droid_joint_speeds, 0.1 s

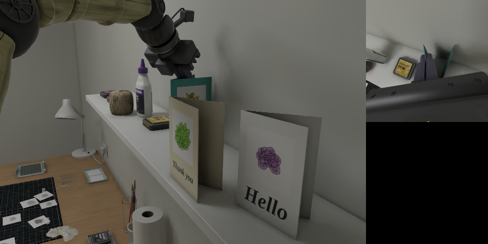R joints -62 32 -28 64 8 44 9, 560 474 1485, 60 36 -72, 52 -86 0, 1. Torso joints 897. Camera 217 -221 1604, 41 87 -27, 90 -43 0

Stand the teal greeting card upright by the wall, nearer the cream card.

[0.01, -0.01, 0.00, -0.09, -0.01, 0.09, 0.00, 0.96, 0.000]
